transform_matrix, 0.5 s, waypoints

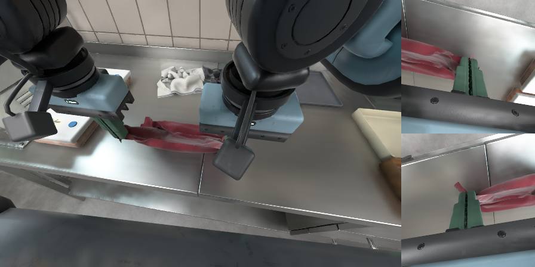R 344 -36 165, 7 0 -100, 5 100 0, 1. L 364 190 160, 7 -1 -100, 7 100 0, 2. Base. Head 6 53. Camera 198 7 393, 60 6 -79, 10 -100 0
right matrix: -0.996 0.052 0.068 0.344 0.052 0.999 0.000 -0.036 -0.068 0.004 -0.998 0.165; gripper: 0.001
left matrix: -0.995 0.067 0.073 0.364 0.066 0.998 -0.010 0.190 -0.074 -0.005 -0.997 0.160; gripper: 0.002
base: 0.000 0.000 0.000
head: 0.098 0.918

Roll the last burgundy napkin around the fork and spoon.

right matrix: -0.997 0.052 0.064 0.327 0.052 0.999 0.000 -0.035 -0.064 0.003 -0.998 0.175; gripper: 0.000
left matrix: -0.995 0.067 0.070 0.348 0.066 0.998 -0.006 0.192 -0.070 -0.001 -0.998 0.169; gripper: 0.000
head: 0.096 0.918
